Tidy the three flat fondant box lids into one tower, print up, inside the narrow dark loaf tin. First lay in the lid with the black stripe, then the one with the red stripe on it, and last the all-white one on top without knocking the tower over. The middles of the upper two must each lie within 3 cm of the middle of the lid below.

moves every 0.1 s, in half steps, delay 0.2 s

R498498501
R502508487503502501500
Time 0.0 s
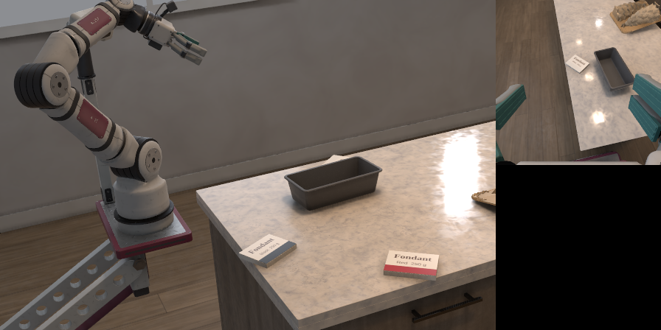C523 R462610707581556517517505402120e381602620

R510526465508506504500
R515536454514512506500
R512536452522520510500
R512532457525526513500
R510528464525526513500
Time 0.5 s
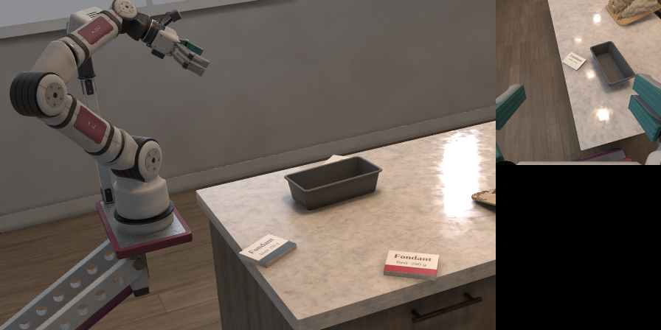C523 R465617699580558516508516402120e377608615

R509524468524526511500
R507524469523528512500
R507524469523530512500
R509524468523530512500
R509522468523530512500
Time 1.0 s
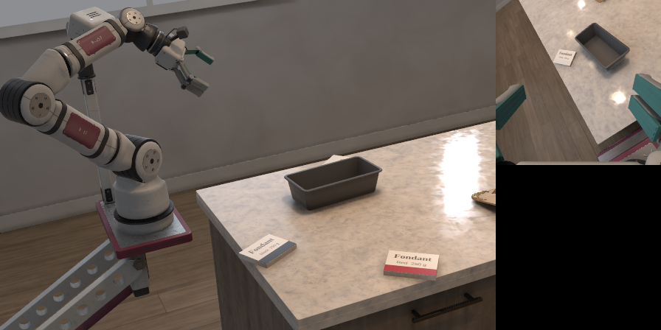C523 R468624690576564511483536408120e371610617

R507522469522530510500
R507522469520530511500
R507522469519530509500
R509524468519532509500
R507524469519534509500
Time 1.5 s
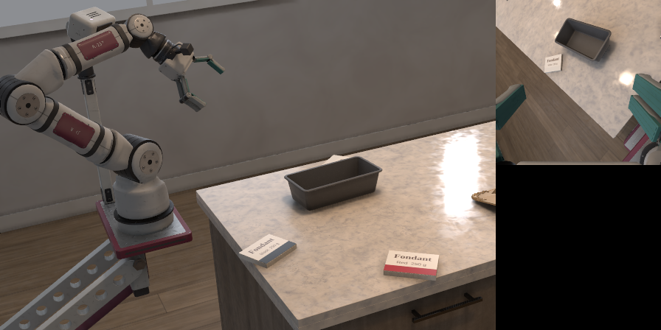C523 R471631682571570504455550426120e364610622

R507524469519534509500
R507524469519534507500
R509522468517534507500
R509522468516534505500
R507522469516532505500
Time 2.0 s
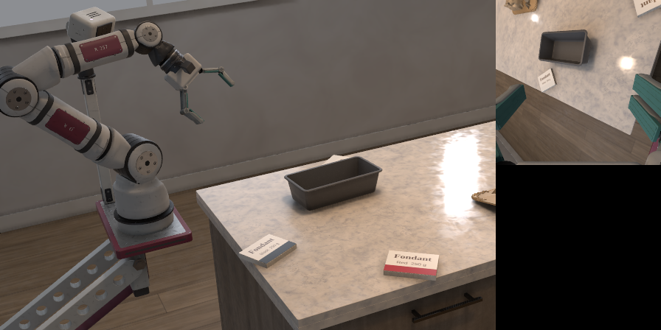C523 R473638673566575496432557455120e359607631

R508522470518532503500
R508524470518534503500
R507522469516534503500
R507522469515536502500
R508522470517536501500
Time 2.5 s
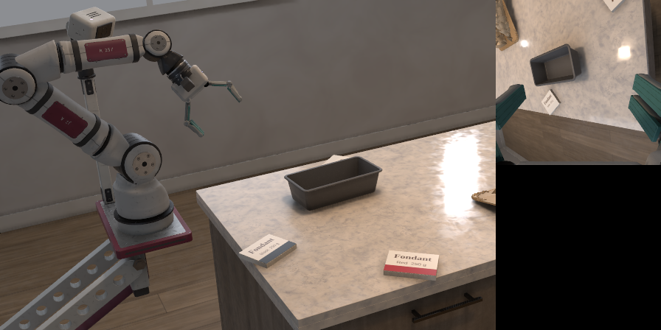C523 R476645665560579489420559488120e357603641

R508524470517534501500
R509524468517534501500
R509522470516534499500
R508522470516534499500
R508522470516534497500
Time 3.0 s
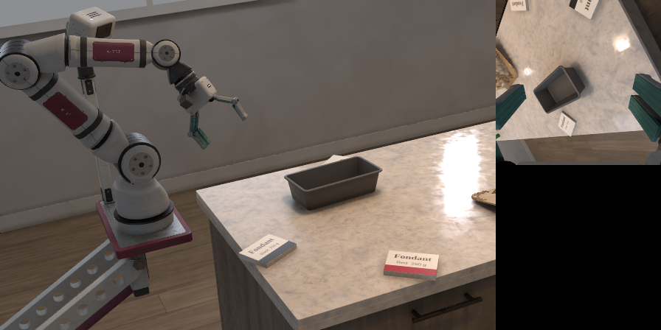C523 R479653655554583483422556528120e360595653

R507522469516536497500
R508522470516536497500
R508524470516534497500
R508524470516534497500
R509522470518534497500
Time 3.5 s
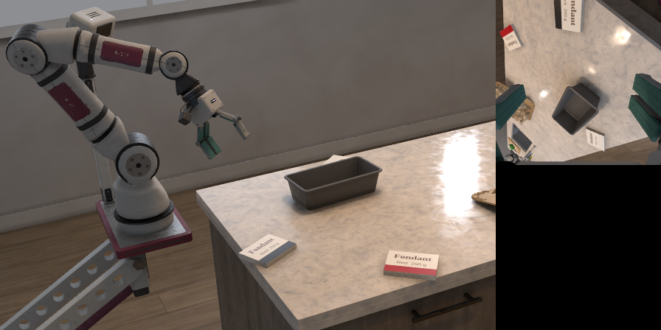C523 R481659648550584480436552557120e364590661

R510522472518534497500
R508522472516534497500
R508524472515534495500
R508524470515534495500
R508524470517536495500
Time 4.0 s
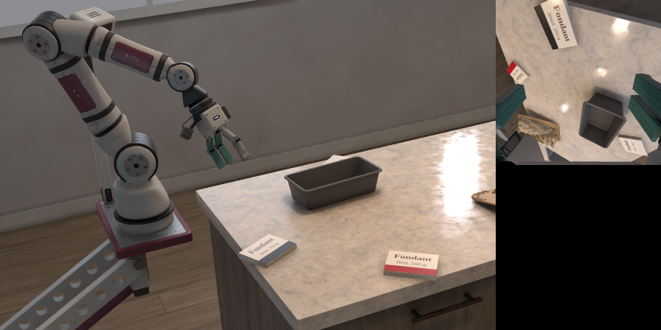C523 R485667639546586478463541584120e376583668

R508522472515534495500
R508522472515534495500
R508524472515536495500
R508524472513536496500
R508524472513536496500
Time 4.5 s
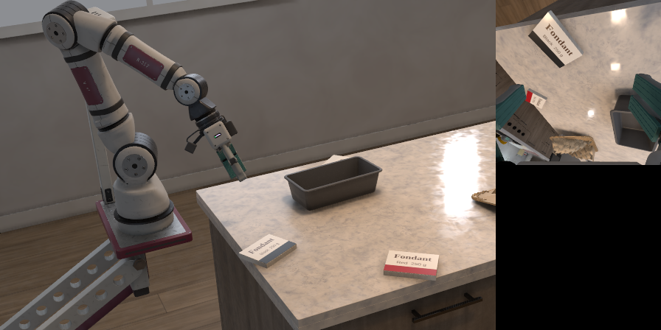C523 R487675632542588477495527596120e389578672

R509522474513534496500
R510524472513536496500
R510524472513536496500
R509526474513536494500
R509526474511536495500
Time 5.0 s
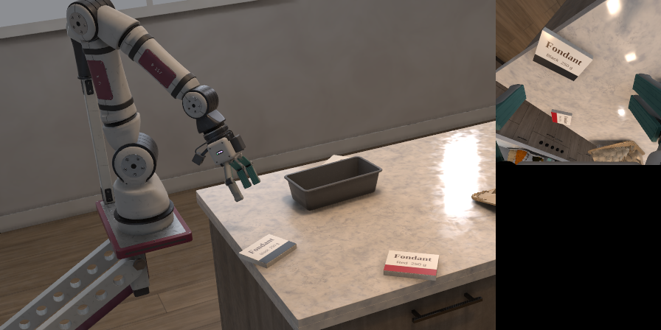C523 R490681625538589476526515596120e402576673

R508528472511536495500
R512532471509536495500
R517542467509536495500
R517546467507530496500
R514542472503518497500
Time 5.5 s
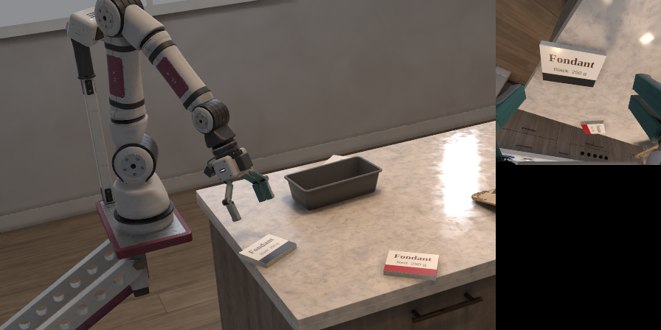C523 R494692616533591473560502580120e425576673

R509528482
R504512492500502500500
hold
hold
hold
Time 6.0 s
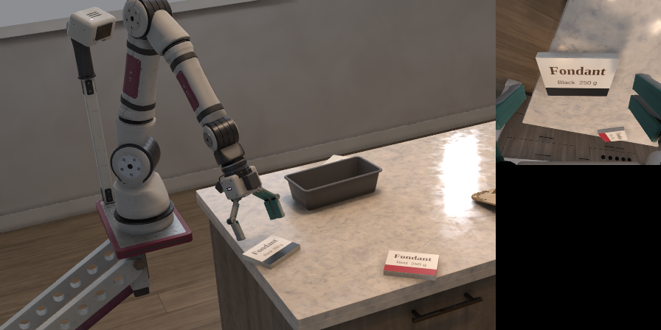C523 R496699612531591472567500575120e436578672

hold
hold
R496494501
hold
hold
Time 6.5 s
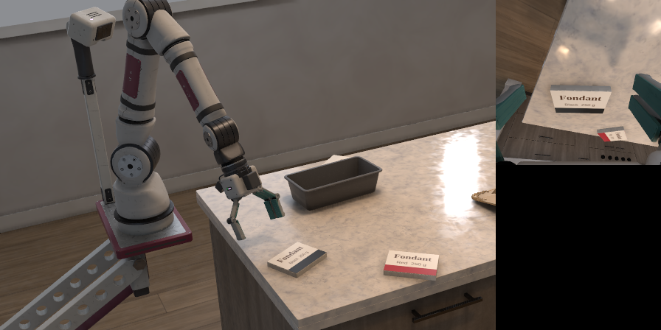C523 R496699612531591472566500575120e436578672

hold
R519502481
R541506464
R553510454500502500500
R558510451
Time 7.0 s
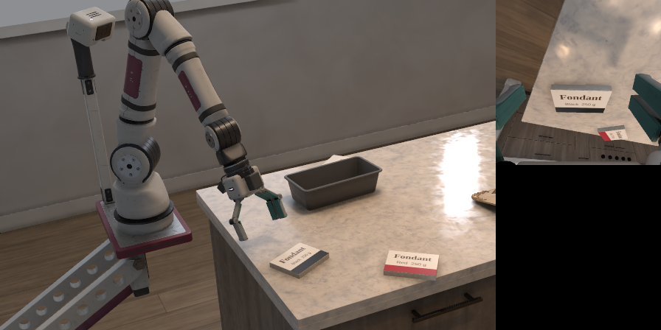C523 R501700609531591472567500575120e441579670

R558514451497502499500
R556516451
R546524460499502498500
R530530474
R516526485
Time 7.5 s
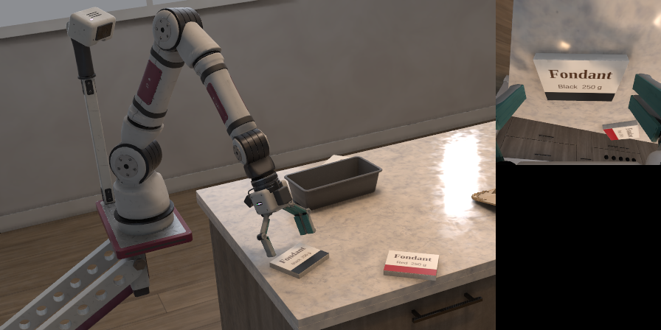C523 R516705596531591471568500573120e457587661

R508518491
hold
hold
R498496501
hold
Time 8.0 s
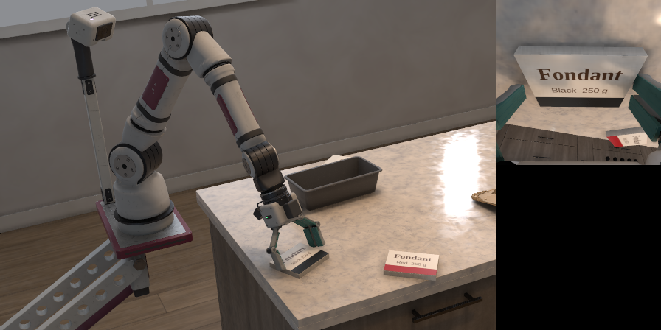C523 R518710594531591471568500573120e461590657

R498496501500500500488
hold
hold
hold
R498494501
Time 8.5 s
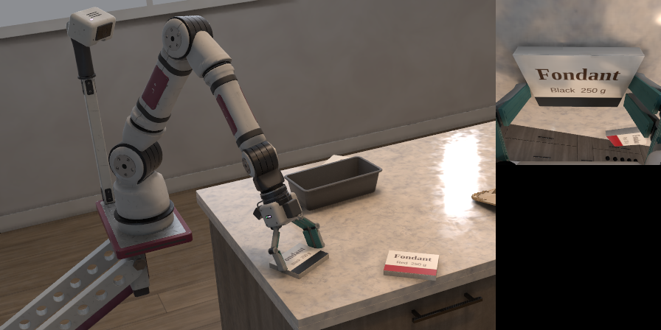C523 R518710594531591471568500573111e461590657

R500472506
R505446517
R518434545500504500500e484480564
R528436569500510500500e487482579
R535446585500514500500e496488587
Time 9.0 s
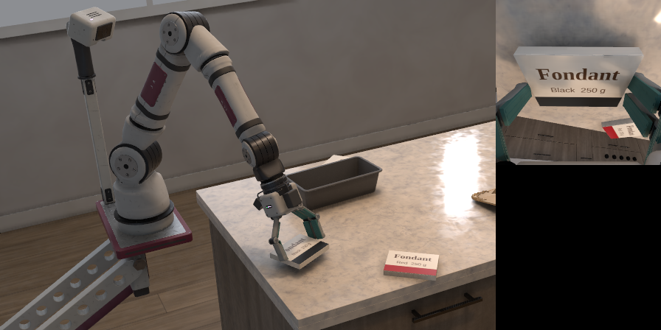C523 R520701598531591471569500572110e458587665

R535458587501514502500e501496585
R539466593501514502500e503502585
R540470596498516501500e505508582
R541472598498516501500e504510580
R541474598500514500500e505514576
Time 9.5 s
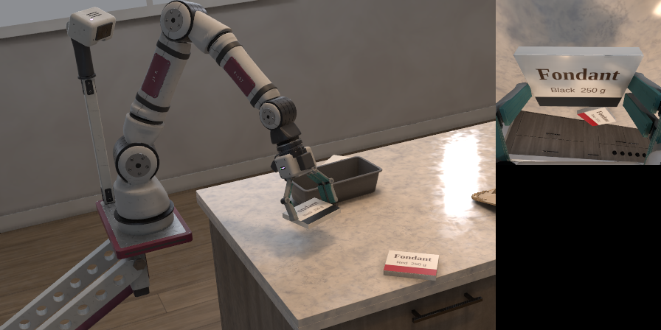C523 R529691620526591468577500564110e457585684

R540474596500514500500
R541474598500516500500
R540476596499516498500
R542478600499514498500
R540486596499514498500
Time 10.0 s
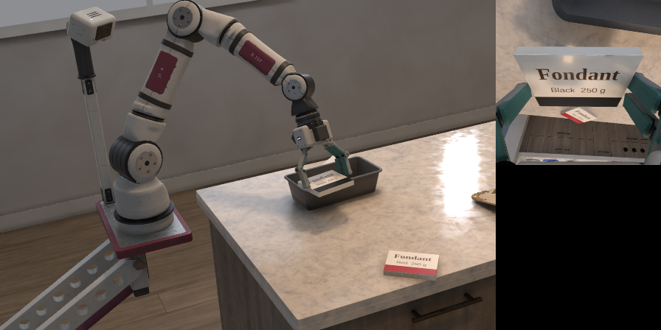C523 R542684650521591463586500550110e458591709

R541492598500512500500
R529506573500508500500
R517516543
R508514520
hold
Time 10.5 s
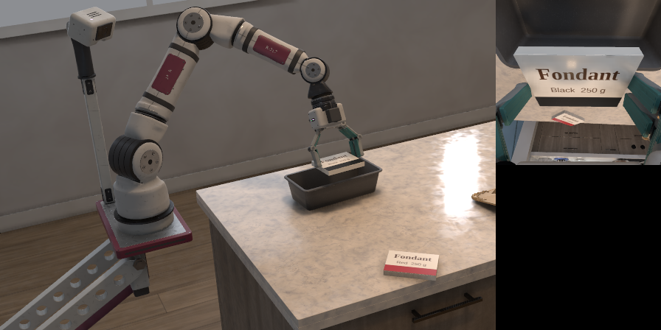C523 R551685671518590461591501542110e462599722

hold
hold
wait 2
R499496496
R498496494
hold
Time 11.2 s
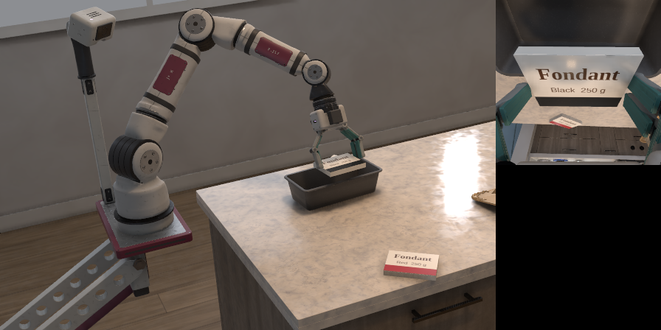C523 R551686672518591461591500542110e462599722

hold
hold
R491508519500502500500
R483520539
R482536543
R485546532
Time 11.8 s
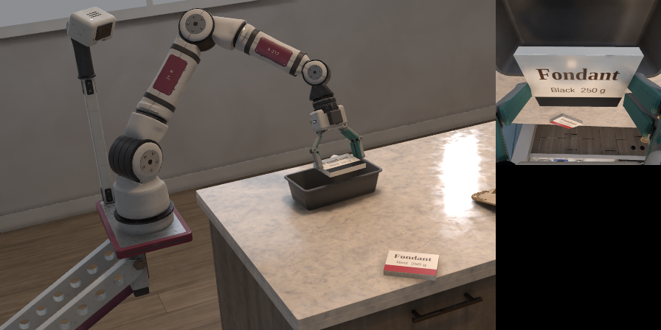C523 R550687674517591461591500542110e461600724

R489560520
R495562506
R499560498
R499546498
R497532499
